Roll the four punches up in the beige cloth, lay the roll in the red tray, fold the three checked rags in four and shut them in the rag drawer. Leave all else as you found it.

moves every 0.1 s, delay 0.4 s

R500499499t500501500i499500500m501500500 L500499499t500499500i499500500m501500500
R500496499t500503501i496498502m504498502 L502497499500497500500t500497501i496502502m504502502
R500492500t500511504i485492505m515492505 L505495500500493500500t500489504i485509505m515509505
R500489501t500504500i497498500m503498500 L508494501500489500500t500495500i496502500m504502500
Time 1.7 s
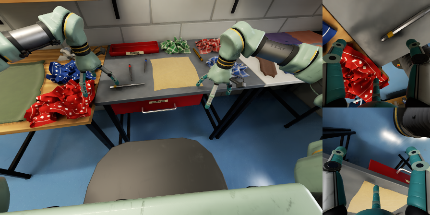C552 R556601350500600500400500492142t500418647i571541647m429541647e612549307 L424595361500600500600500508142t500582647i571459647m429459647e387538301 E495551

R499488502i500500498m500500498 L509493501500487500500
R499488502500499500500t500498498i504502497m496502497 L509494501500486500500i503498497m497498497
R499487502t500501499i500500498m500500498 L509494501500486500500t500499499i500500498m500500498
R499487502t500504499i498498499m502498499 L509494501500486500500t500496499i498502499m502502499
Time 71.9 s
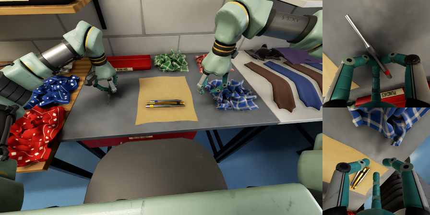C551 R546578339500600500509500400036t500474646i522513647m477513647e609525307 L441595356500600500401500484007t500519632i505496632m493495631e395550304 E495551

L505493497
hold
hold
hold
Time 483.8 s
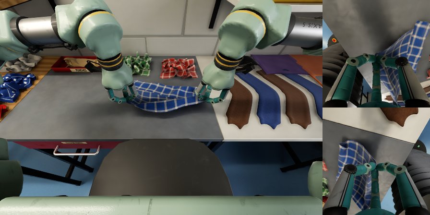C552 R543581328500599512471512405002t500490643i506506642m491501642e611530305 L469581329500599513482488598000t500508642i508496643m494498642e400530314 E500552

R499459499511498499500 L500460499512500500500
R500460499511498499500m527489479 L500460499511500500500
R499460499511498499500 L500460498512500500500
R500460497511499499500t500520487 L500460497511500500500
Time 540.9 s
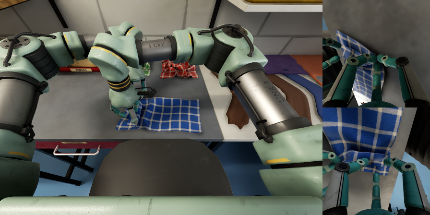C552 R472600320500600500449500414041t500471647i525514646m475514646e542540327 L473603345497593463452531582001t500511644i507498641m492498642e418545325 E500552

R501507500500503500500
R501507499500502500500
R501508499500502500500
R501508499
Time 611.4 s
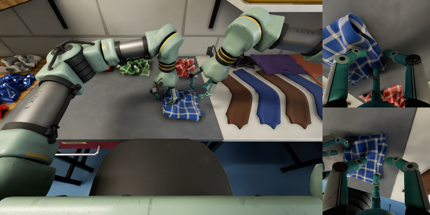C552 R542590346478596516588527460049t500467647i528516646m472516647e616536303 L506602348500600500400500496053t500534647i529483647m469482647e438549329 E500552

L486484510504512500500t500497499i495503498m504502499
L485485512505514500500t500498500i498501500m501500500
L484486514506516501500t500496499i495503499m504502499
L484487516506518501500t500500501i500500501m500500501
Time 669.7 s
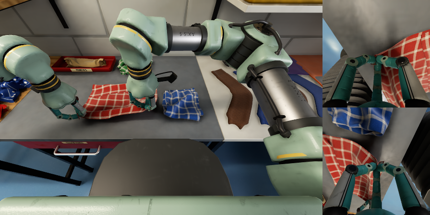C552 R488588323500600509467509406000t500492644i504507643m493505644e557539328 L420597322500600503480497598001t500509642i506494642m492500641e365540276 E500552

R501478502505499500500 L496461505508501500500
R501470503507498500500 L497461505509501501500
R501465505509497499500 L497462506510500501500t500482488
R501459506511497499500 L498462506510500501500m526507481
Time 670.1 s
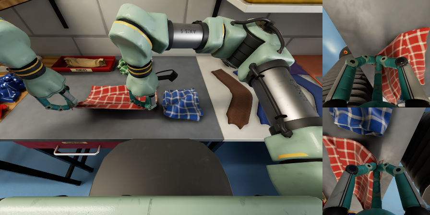C552 R489586323500600509467509406000t500492644i504507643m493505644e557536327 L417585324500600509480491598000t500508642i505493642m492502641e364536274 E500552

R501456506512497499500 L498462506511500500500
R501454505513497499500 L498461504511500500500e500488491
R502453504513497499500 L498461503512500500500
R502455502513498499500 L498461502512500501500
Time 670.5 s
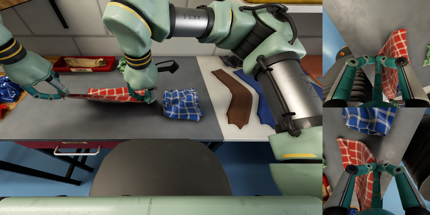C552 R488577325500598517469517407000t500492644i504507643m493505644e557527325 L416573327500598519481481596001t500508642i504493642m491503641e365532272 E500552

R502457500512498499500 L498462501511501501500
R501460498511498499500 L498462499511501501500
R501462496511498499500t500522485i477482478 L498463496510500500500
R501463493510499499500 L498463493511500500500
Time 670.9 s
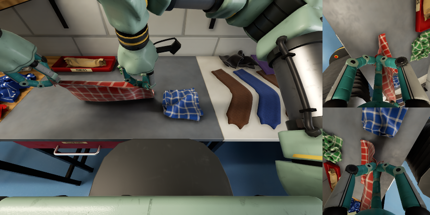C552 R488562328500595531472530409000t500492644i504507643m493505644e557514320 L416561329501595531481470593001t500508642i504493642m491503641e365529269 E500552

R501463490511499499500 L498463491511500500500
R501463488510499499500 L497463489511500500500
R501463486511499498500 L497463488511499500500
R501463485510499498500e496474479 L498463486510499500500
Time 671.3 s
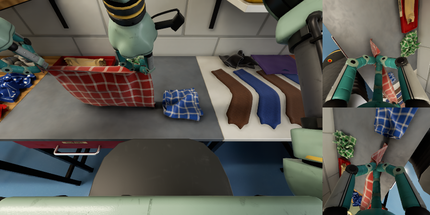C552 R488549328500590543474541413000t500492644i503506643m493505644e556503314 L415549329501591542482459589001t500508642i504493641m491503641e364526266 E500552

R501464483511499498500 L498463484510499501500
R501464482510499499500 L498463482510499501500
R501466481510499499500 L498465482510499500500
R501475485507499499500 L499474486508500500500
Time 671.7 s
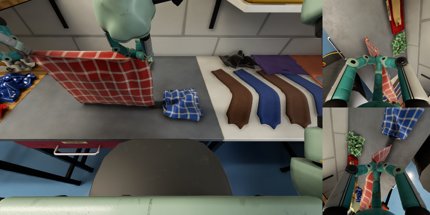C552 R487537325500585553476552418000t500491644i503506643m493505644e555494307 L414537326501585553482448584001t500508642i504493641m491503641e364524262 E500552

R502486491 Li479517481
hold
hold
Lm527507481
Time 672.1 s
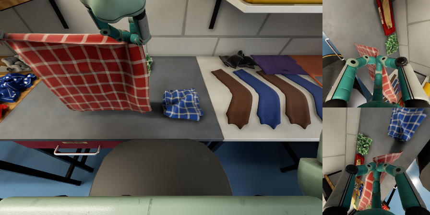C552 R487526320500578562478561424000t500491644i503506643m493505644e554487299 L414526321501579562481439577001t500508642i504493641m491503641e364522259 E500552

L500498499
hold
hold
hold
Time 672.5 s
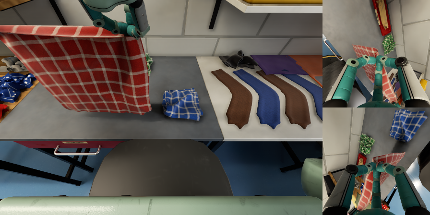C552 R487524319500577564479563425000t500491644i503506643m493505644e554486299 L414524320501577564482438576001t500508642i504493641m491503641e364522259 E500552

hold
hold
hold
hold
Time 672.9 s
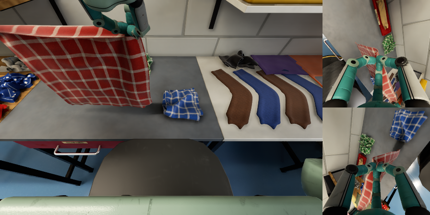C552 R487524319500577564479563425000t500491644i503506643m493505644e554486298 L414524320501577564482437576001t500508642i504493641m491503641e364521258 E500552

hold
hold
hold
hold
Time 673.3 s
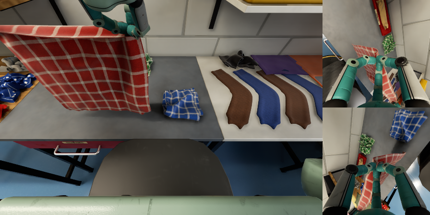C552 R487524319500577564479563425000t500491644i503506643m493505644e554486298 L414524320501577564482438576001t500508642i504493641m491503641e364521258 E500552

hold
hold
hold
hold
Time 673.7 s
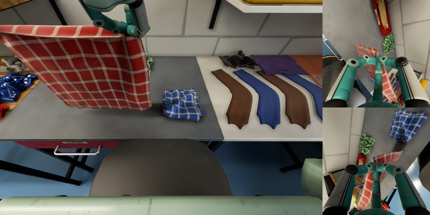C552 R487524319500577564479563425000t500491644i503506643m493505644e554486298 L414524320501577564482437576001t500508642i504493641m491503641e364521258 E500552

hold
hold
hold
hold
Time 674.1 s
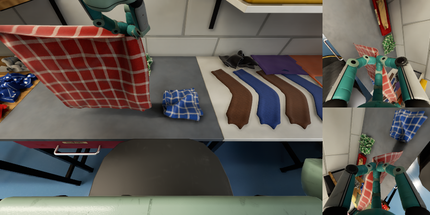C552 R487524319500577564479563425000t500491644i503506643m493505644e554486298 L414524320501577564482437576001t500508642i504493641m491503641e364521258 E500552

hold
hold
hold
hold
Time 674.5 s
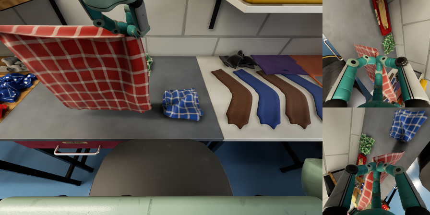C552 R487524319500577564479563425000t500491644i503506643m493505644e554486298 L414524320501577564482437576001t500508642i504493641m491503641e364521258 E500552

hold
hold
hold
hold
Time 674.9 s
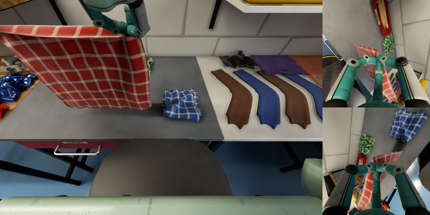C552 R487524319500577564479563425000t500491644i503506643m493505644e554486298 L414524320501577564482437576001t500508642i504493641m491503641e364521258 E500552

hold
R502499497 L500499498
R502503487501501500500 L501502488
R501507477 L502506478501499500500
